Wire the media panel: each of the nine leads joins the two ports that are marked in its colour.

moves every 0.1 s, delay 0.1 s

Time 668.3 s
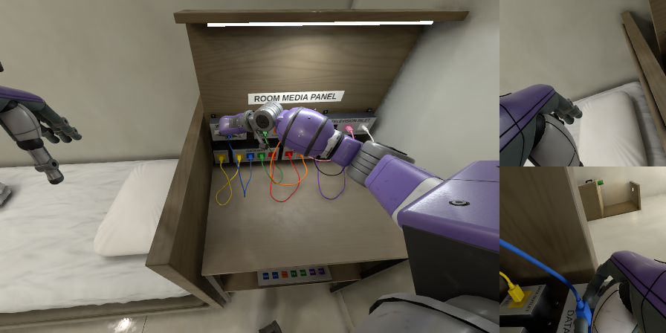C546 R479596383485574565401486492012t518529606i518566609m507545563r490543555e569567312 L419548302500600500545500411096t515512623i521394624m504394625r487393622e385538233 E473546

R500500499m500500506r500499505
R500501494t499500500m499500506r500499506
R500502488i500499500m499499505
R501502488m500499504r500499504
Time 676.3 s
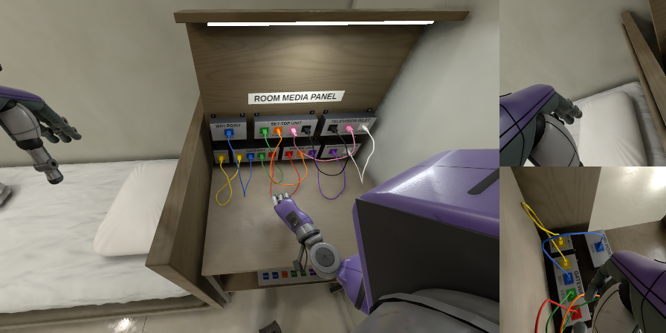C546 R532629328513554583427449545017t517524606i517569608m506543574r490540566e599587237 L419548302500600500545500411096t515512623i521394624m504394625r487393622e385538233 E473546

R540509482482499509500
R541504483481499508500
R540496485482498508500
R541488485481498507500
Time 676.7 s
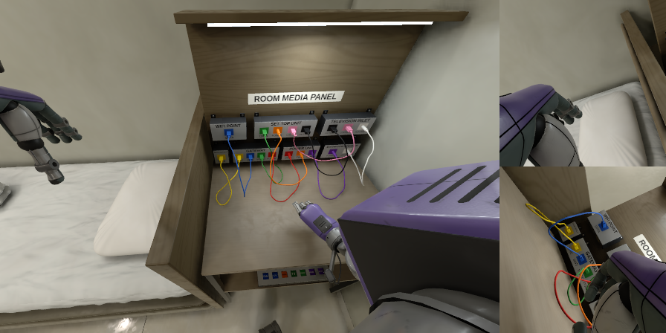C546 R550632319501577564433454558017t517524606i517569608m506543574r490540566e615562237 L419548302500600500545500411096t515512623i521394624m504394625r487393622e385538233 E473546

R539480486481498506500e517445489 Le500500501
R537474488482498506500e508453475
R533472491484499504500e501466470
R525471495487499504500e496482469
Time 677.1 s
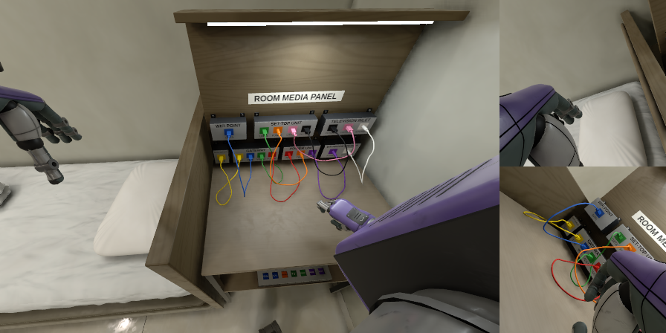C546 R565623313493591542434465566017t517524606i517569608m506543574r490540566e619543230 L419548302500600500545500411096t515512623i521394624m504394625r487393622e385538233 E473546

R518475497490499503500e493494472
R515482497492500501500e493500478
R508489498e495503487
hold
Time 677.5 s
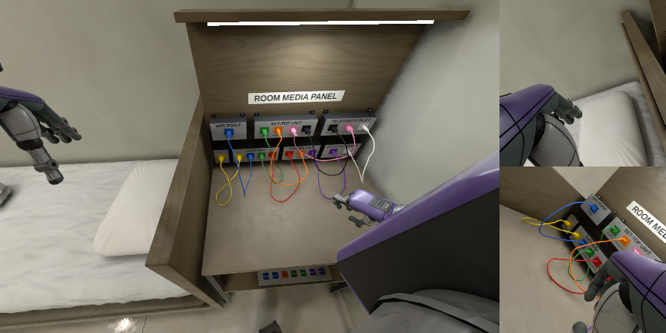C546 R571615311490594531435470569017t517524606i517569608m506543574r490540566e617542220 L419548302500600500545500411096t515512623i521394624m504394625r487393622e385538233 E473546

R500500500500500500500
hold
hold
hold
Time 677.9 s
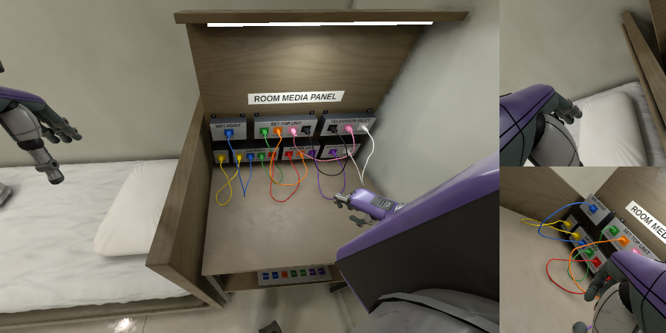C546 R571615311490594531435470569017t517524606i517569608m506543574r490540566e617542220 L419548302500600500545500411096t515512623i521394624m504394625r487393622e385538233 E473546

hold
R500499501
R499498502501500501500e499502499
R498497503502500502500e499503498
R498497503503500502500e499503498
R498495504503501503500e499503499
